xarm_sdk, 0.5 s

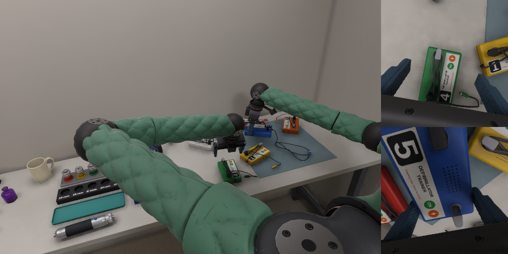R 963 -134 83, 9 13 -99, -83 55 0, 79. L 790 62 113, 38 -5 -92, -16 -99 -1, 102. Camera -66 406 845, 82 -18 -54, -26 -96 -8
right.set_servo_cartesian([962.8, -133.7, 83.1, 180.0, 9.2, -123.4])
right.set_gripper_position(614)
left.set_servo_cartesian([789.9, 61.8, 112.8, -179.6, -22.7, -9.2])
left.set_gripper_position(784)

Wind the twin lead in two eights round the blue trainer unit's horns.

right.set_servo_cartesian([973.4, -87.7, 81.3, 179.8, 9.5, -102.8])
right.set_gripper_position(525)
left.set_servo_cartesian([789.6, 62.1, 113.2, -179.6, -22.8, -9.2])
